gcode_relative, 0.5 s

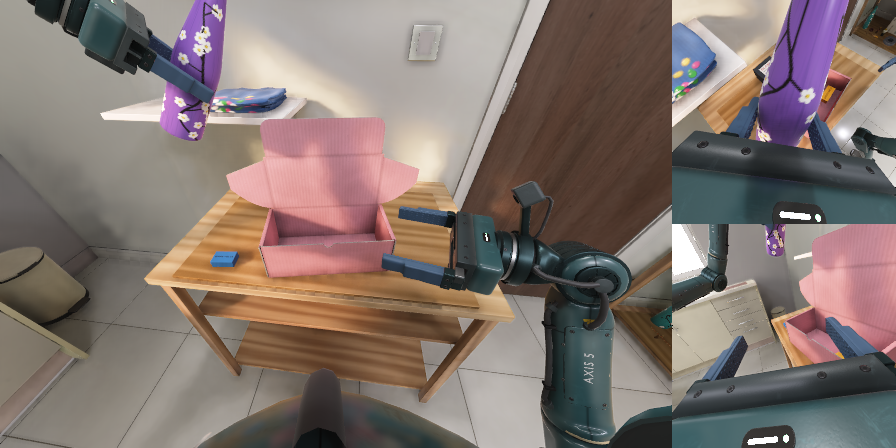R 364 -113 228, 43 90 -7, 90 -44 -1, 110. L 542 192 405, 49 -58 -65, -86 -43 -26, 63. Base. Head -3 39. Camera 115 -5 452, 78 -4 -63, -5 -100 0

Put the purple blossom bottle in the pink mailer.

T2 G91 G1 X0.0 Y0.0 Z0.0 A0.0 B0.0 C0.0 S60.4
M100 (base) -0.3 -10.9 1.2
